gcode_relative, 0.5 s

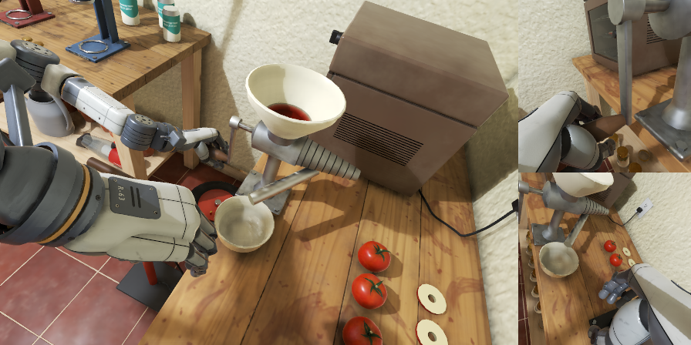R 439 -196 1106, 0 0 -100, 100 0 0, 40, tips 15 19 124, 21 74 125, 4 75 125, -12 75 122, -27 77 110. L 619 112 881, 51 -31 -80, -78 -57 -27, 3, tips 16 -39 123, 21 -56 124, 4 -58 125, -12 -57 122, -28 -60 109. Camera 440 -354 1421, 36 57 -74, 92 -35 18

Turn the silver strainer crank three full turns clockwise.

T1 G91 G1 X0.0 Y0.0 Z0.0 A0.0 B0.0 C0.0 S40.3
T2 G91 G1 X71.4 Y69.7 Z82.2 A0.0 B0.0 C0.0 S0.0
T2 M100 (thumb) -0.3 1.4 -0.3
T2 M100 (index) 0.4 -0.7 0.0
T2 M100 (middle) 0.0 0.1 0.2
T2 M100 (ring) 0.0 3.9 0.0
T2 M100 (little) 0.9 5.0 0.0
